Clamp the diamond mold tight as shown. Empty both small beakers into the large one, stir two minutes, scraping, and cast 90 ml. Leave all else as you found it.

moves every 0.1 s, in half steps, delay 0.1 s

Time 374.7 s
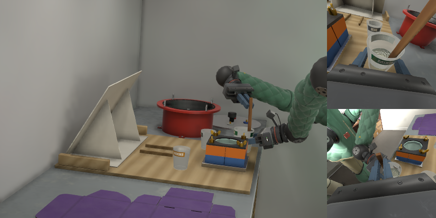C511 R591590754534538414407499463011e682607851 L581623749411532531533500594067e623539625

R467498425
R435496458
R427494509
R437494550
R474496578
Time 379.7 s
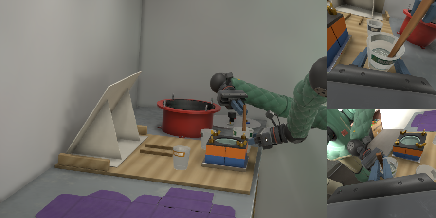C511 R585597757535537414407500463011e679613849 L581623750411532531533500594067e623539625

hold
R503498497
hold
hold
hold
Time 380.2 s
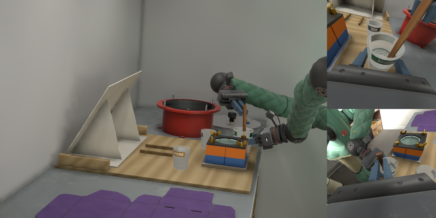C511 R585597757534537414407500463011e679613849 L581623750411532531533501594067e623539625

hold
hold
R510498493
R528498480499500501500
R535498461
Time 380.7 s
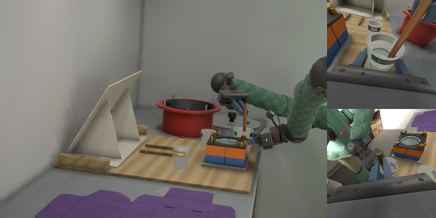C511 R586597756534537414407499463011e679612849 L581623750411532531533501594067e623539625

R514498438
R482498427
R458498440
R457498472
R472498512
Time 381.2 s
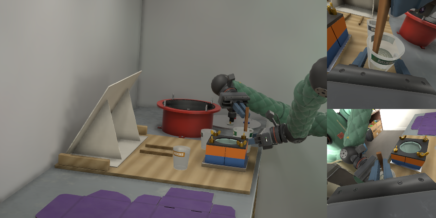C511 R584597743535537414407500463011e671621844 L581623750411532531533500594068e623539625

R493498541
R515496562
R533496563
R541496549
R538496521
